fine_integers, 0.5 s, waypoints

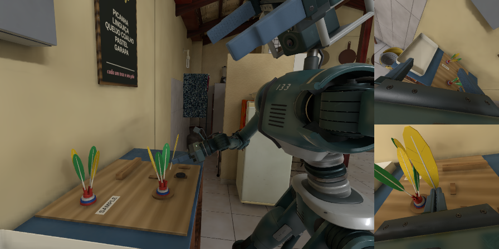R 463 -103 116, 90 16 -40, 19 -98 4, 3. L 302 378 467, 82 -3 -57, 22 -91 36, 110. Base. Camera 314 648 396, 13 -98 -16, -99 -14 3
46281,-10273,11645,-25485,-2815,-16786,306,30247,37755,46680,25458,5415,13145,11000,0,0,0

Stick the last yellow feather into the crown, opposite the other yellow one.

43010,-2784,12184,-24862,-3220,-17485,385,30244,37761,46674,25455,5413,13145,11000,-4,-17,-1
